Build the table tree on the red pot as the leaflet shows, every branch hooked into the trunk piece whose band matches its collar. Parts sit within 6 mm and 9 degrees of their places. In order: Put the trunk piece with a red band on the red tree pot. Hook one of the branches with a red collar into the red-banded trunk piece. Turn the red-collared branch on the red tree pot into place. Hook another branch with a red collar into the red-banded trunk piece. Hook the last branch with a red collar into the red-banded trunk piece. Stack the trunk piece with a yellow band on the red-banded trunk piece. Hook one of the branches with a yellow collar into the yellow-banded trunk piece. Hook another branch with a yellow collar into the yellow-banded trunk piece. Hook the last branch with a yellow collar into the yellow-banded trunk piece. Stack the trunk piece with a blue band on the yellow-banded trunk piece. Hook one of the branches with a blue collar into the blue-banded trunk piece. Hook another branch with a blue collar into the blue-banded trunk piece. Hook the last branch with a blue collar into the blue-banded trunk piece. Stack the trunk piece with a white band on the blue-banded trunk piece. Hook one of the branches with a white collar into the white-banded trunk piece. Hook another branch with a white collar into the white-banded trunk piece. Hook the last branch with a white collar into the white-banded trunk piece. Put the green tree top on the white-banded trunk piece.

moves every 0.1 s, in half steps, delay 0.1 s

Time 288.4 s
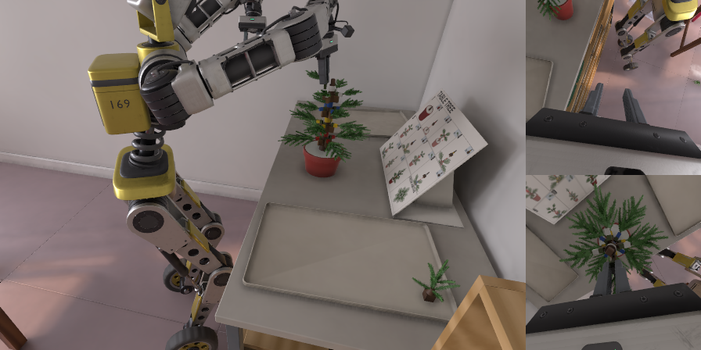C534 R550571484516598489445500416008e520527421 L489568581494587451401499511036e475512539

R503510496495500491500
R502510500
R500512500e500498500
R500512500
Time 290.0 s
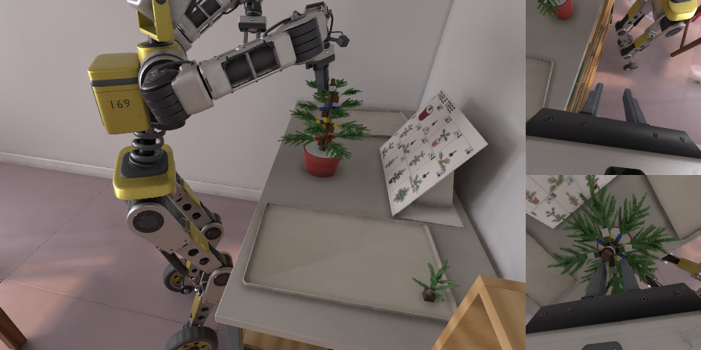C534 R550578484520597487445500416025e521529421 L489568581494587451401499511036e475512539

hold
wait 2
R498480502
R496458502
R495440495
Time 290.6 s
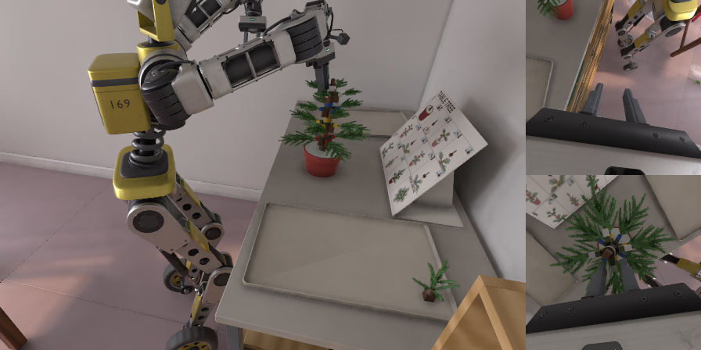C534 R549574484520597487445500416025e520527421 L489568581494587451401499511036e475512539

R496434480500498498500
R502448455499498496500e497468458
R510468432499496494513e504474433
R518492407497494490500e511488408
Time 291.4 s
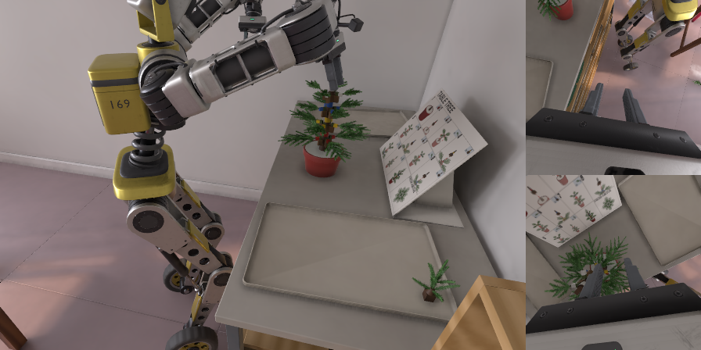C534 R555567451534593486452504412038e520523388 L489568581494587450401499511036e475512539

R526540390494490485500e482526393
R526540390494492485500e473526395
R528540390494492487500
R528540390494492487500
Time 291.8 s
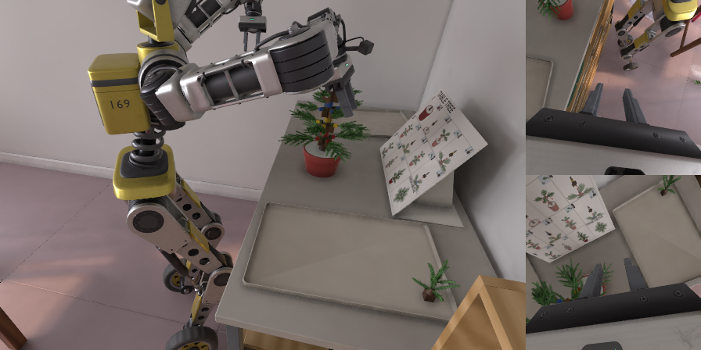C534 R560576427545588485459506409038e515530366 L489568581494587450401499511036e475513539

R528540388494492485500
R528538388494490485500
R526538390494492485500
R526538390494492485500
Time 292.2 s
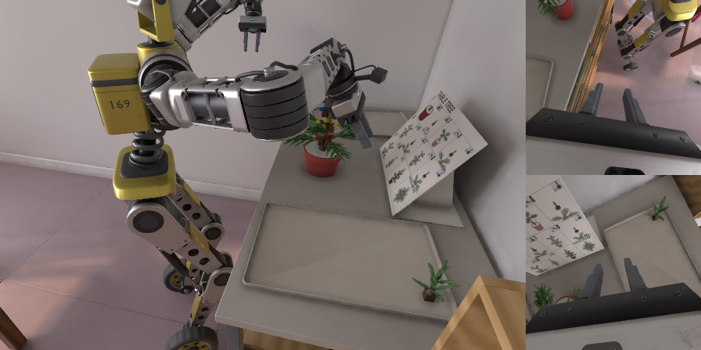C534 R565584406554583485466506406038e506538351 L489568581494587450401499511036e475512539

R528538390492492485500
R528540390492492485500
R527544392492492485500
R527550394492494483500
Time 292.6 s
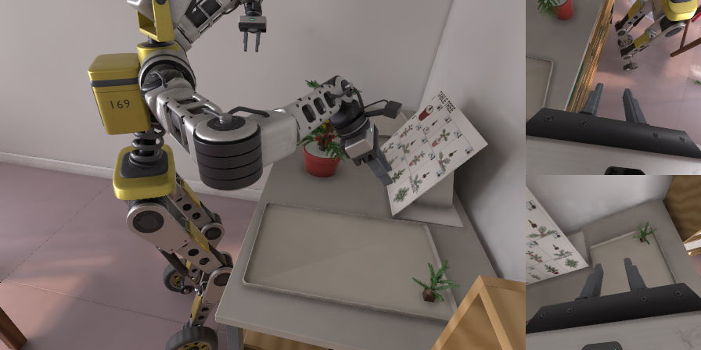C534 R572594379565574485473504404038e487551334 L489568581494587450401499511036e475512539

R528558400494494483500
R529570410494492485500
R528582420492494487500
R526592436493496489500
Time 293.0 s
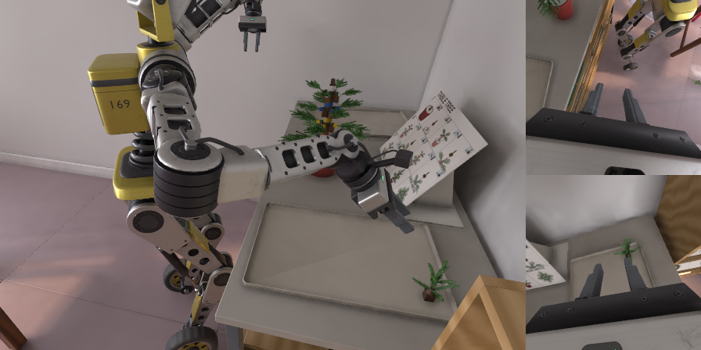C534 R577609359574566484478501402038e477556330 L489568581494587450401499511036e475512539

R524598455497496490500
R519594473499496494500
R515582488
R512560497500500498500
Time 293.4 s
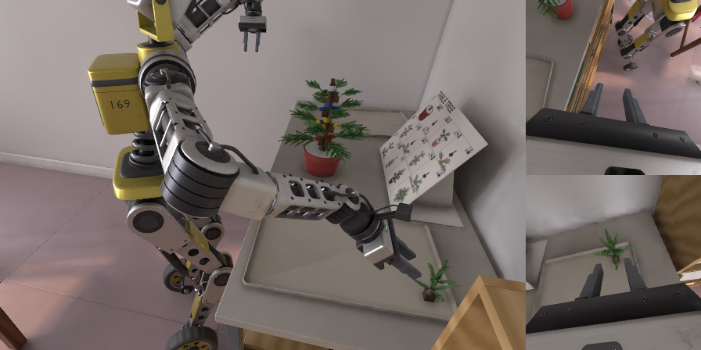C534 R581628351577562485481500402038e484557333 L489568581494587451401499511036e475512539

R508542501
R502522502
hold
hold
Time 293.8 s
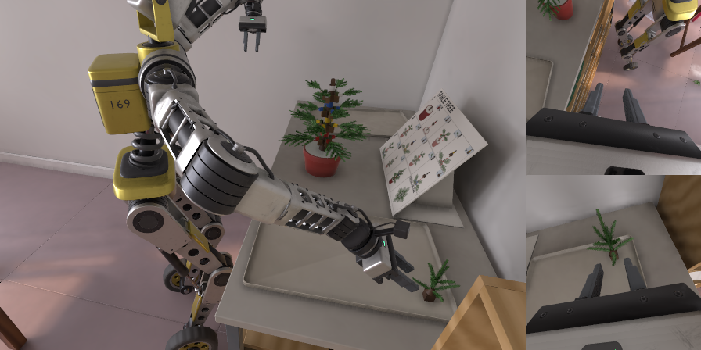C534 R582634352577561485481500402038e487558335 L489568581494587451401499511036e475512539

hold
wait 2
R512510497
R523520493500498500500
R533530494500494502500
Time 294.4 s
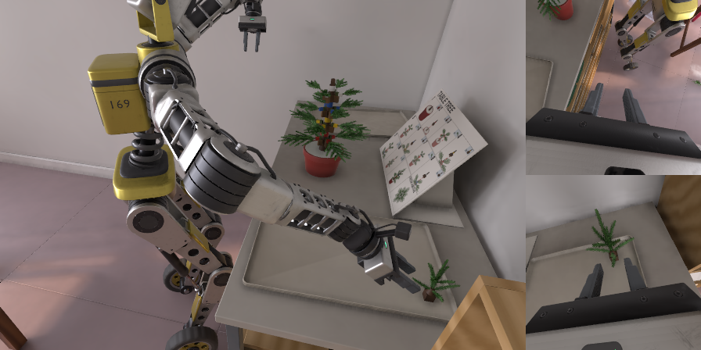C534 R584635351578561485481500402038e488558335 L489568581494587451401499511036e475512539

R537534493500494502500
R537532493500496500500
R535528493
R526520497
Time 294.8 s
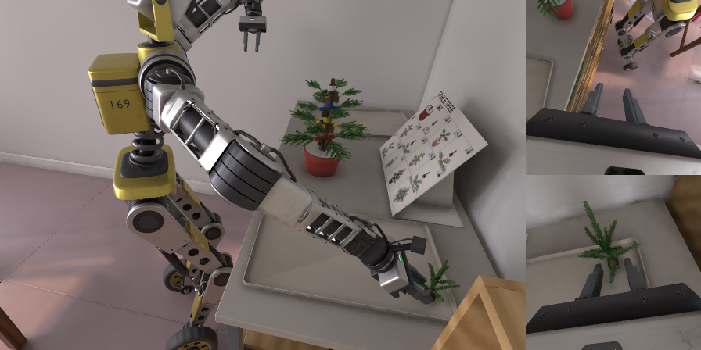C534 R593643349578562488484500401038e498561341 L489568581494587451401499511036e475512539

R516512498
R508506499
hold
hold
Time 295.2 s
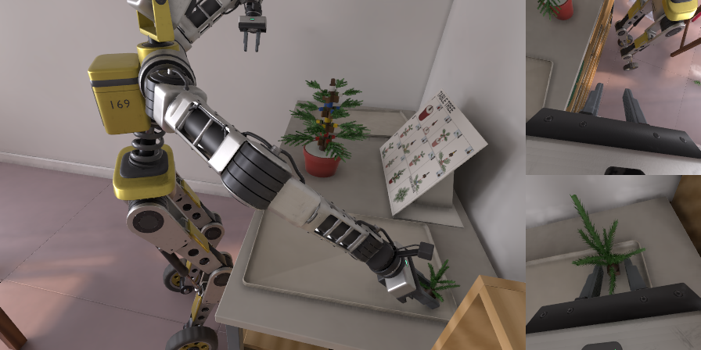C534 R595645349578562488484500401038e500563343 L489568581494587451401499511036e475512539

R500498500500500500462
hold
hold
hold
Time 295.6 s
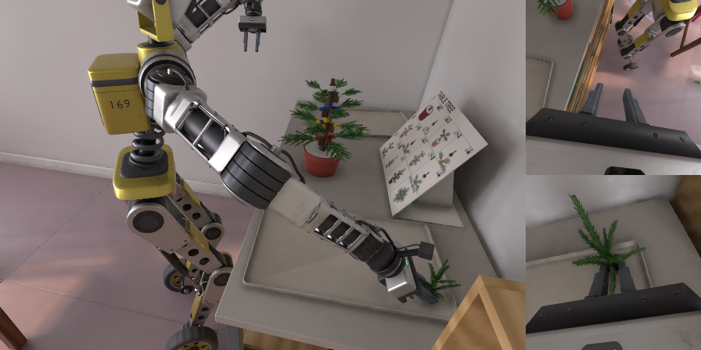C534 R595645349578562488484500401018e500563343 L489568581494587451401499511036e475512539

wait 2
R500480500
R499458504
R493434521500498500500
R485418544500496500500
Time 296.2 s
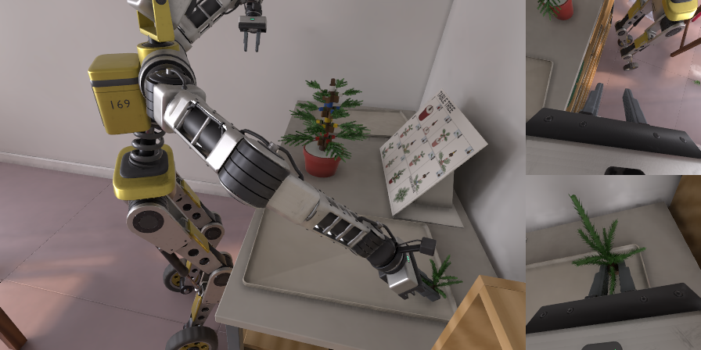C534 R595639350578562488485500401018e497558340 L489568581494587451401499511036e475512539

R480414565500494500500
R476418582500492500500
R473424590500492500500
R472428594500490502500
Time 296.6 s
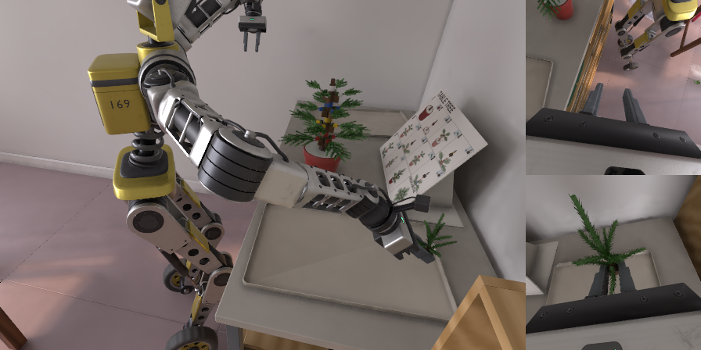C534 R590620365578562492489500401018e491554337 L489568581494587451401499511036e475512539

R470432597500490502500
R470434599500490500500
R470436601500490500500
R468438601500490500500
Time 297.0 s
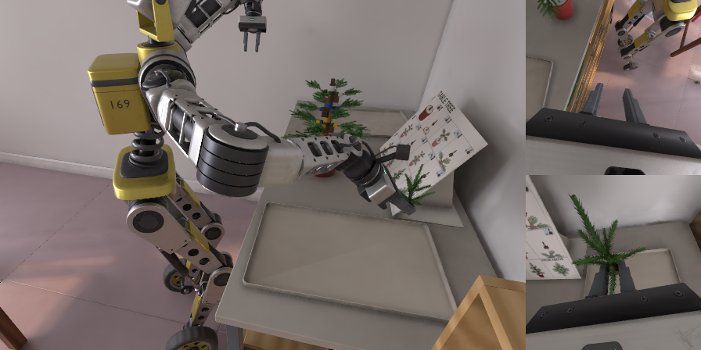C534 R585607383578562496495500400018e492552337 L489568581494587451401499511036e475512539

R468438599500490500500
R470436599500490500500
R470436601500490500500
R468436601500490500500e544460545
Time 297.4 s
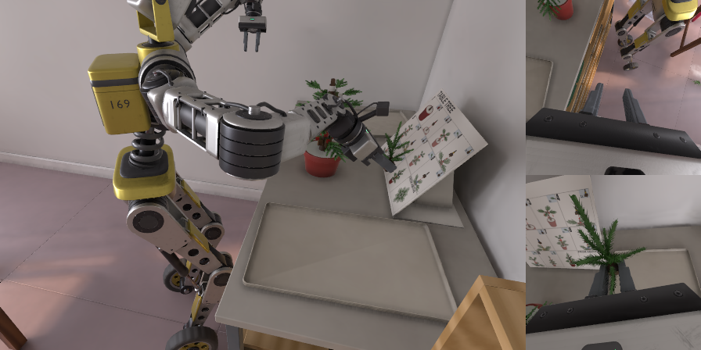C534 R577592408578562503504500400018e501546344 L489568581494587451401499511036e475512539

R468438599502490500500e543454553
R468438599500490500500
R468436599500490500500
R468436601500490500500
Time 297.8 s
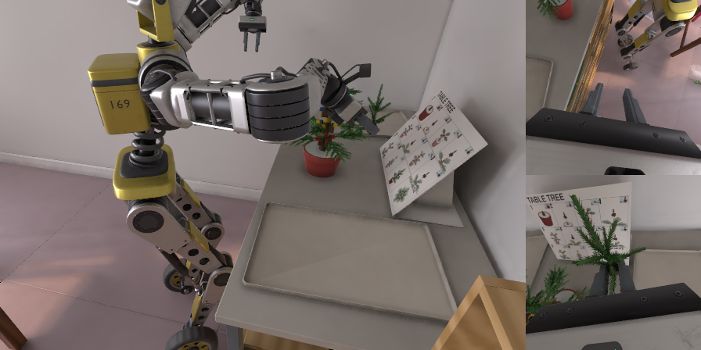C534 R571578429578562509511499401018e511536357 L489568581494587451401499511036e475512539

R468436601502490500500
R468438599502490498500e524450576
R472442594500492498500
R473450586500494500500
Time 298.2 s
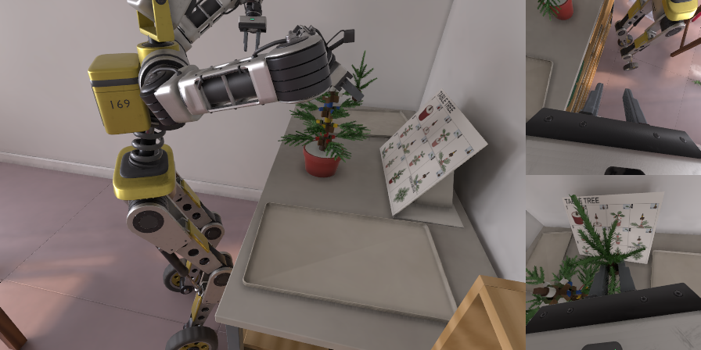C534 R564565451578561514518500402018e517526373 L489568581494587451401499511036e475512539

R477466571
R482482553
R491504527
R499522508
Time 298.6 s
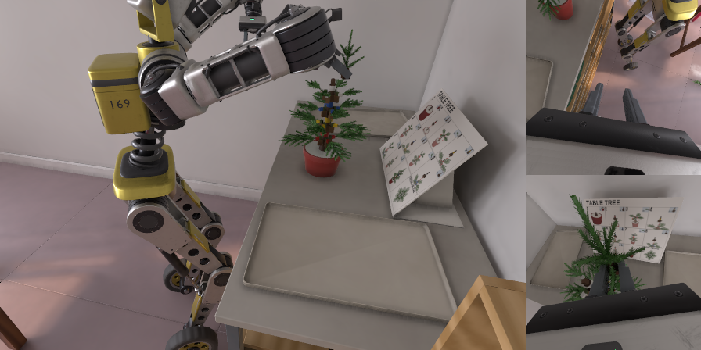C534 R560558465577562516520500402018e519522384 L489568581494587451401499511036e475512539

R502520498
R500508498
hold
hold
